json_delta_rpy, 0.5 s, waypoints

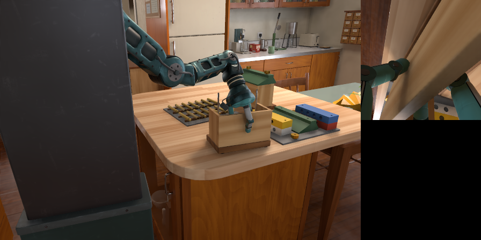R 210 -519 1001, 0 -20 -98, 100 -3 0, 10, tips 0 -26 153, 5 3 152, -6 3 152. Base. Camera -576 -78 1377, 90 -23 -37, -26 -97 -3

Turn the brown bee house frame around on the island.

{"arm": {"position": {"x": 14.7, "y": -0.8, "z": 42.7}, "rotation": {"roll": -0.1, "pitch": -0.1, "yaw": 0.3}, "grip": 0.14, "thumb": {"thumb_x": 0.0, "thumb_y": 27.3, "thumb_z": -13.3}, "index": {"index_x": -29.5, "index_y": -17.3, "index_z": -25.6}, "middle": {"middle_x": 29.5, "middle_y": -17.3, "middle_z": -25.5}}, "base": {"forward": 0.1, "left": 0.0, "turn_left": 0.1}}
